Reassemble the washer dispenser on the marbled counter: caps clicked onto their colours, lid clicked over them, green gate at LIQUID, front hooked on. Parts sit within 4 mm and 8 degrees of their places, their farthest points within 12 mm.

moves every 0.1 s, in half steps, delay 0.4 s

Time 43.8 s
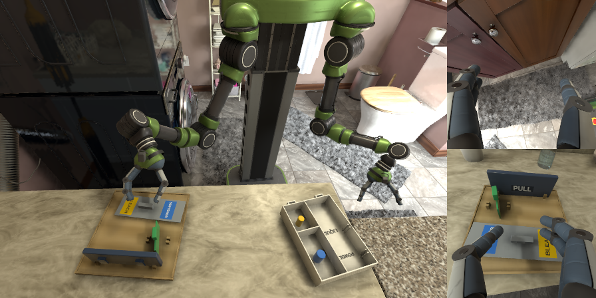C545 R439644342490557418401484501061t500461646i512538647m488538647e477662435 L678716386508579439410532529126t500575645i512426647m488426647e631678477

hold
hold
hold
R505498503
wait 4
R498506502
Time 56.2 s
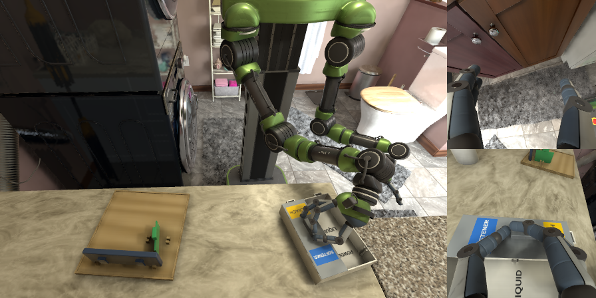C545 R562644318420557482467483593031t500471644i512495638m488542647e557643411 L679716386508579439410532529126t500575645i512426647m488426647e631678477

R497498503i500504500m500493500
R497488503i500502500m500494500
R494474501t500504500i500495500m500497500
R484454501t500505500i500495500m500495500
R467444501t500505500i500495500m500495500
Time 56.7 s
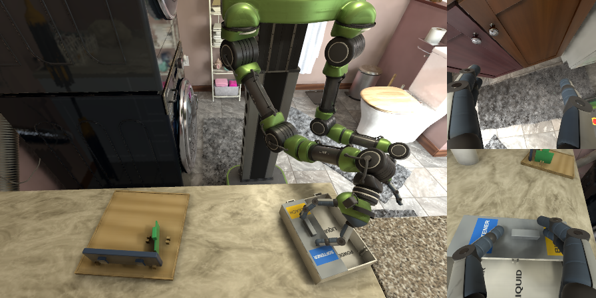C545 R562644318420557482467483593060t500462645i512534647m488544647e557643411 L679716386508579439410532529126t500575645i512426647m488426647e631678477

R431448501502500500500t500505500i500497500m500495500
R396462500502502498500m500495500
R371478499i500497500m500498500
R363486501502500498500t500508498i500493499m500493499
R363490501503500497500t500501500i500499500m500497500
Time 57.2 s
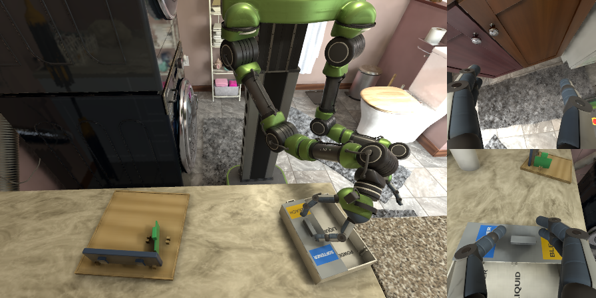C545 R560637318420557481467483593050t500466646i512532647m488535647e557641410 L679716386508579439410532529126t500575645i512426647m488426647e631678477

R363492501t500499500i500502500
R363496499503502497500i500503500m500501500
R363498499
R363500499502500498500
R363502501502500498500
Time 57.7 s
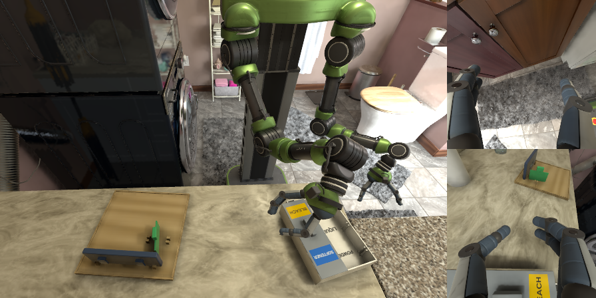C545 R534632317421559483466482592037t500473645i512526646m488529646e544646408 L679716386508579439410532529126t500575645i512426647m488426647e631678477

R363504501501500496500
R365506500
R365508500502500498500
R365510500503500497500
R365512498
